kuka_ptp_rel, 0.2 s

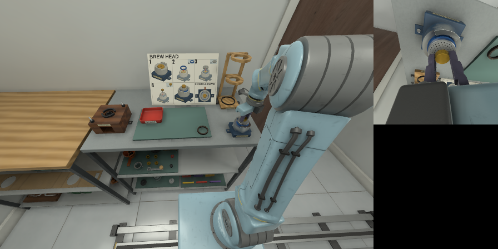R joints -5 12 -27 112 -12 67 110, 446 -127 98, 1 0 -100, -45 89 0, 24. Torso joints 349. Base. Camera 20 182 516, 68 -3 -73, -4 -100 0

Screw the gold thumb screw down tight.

PTP_REL {A1 -2.71, A2 -0.25, A3 -3.44, A4 0.73, A5 0.82, A6 -0.12, A7 20.06}
GRIP(0.0)
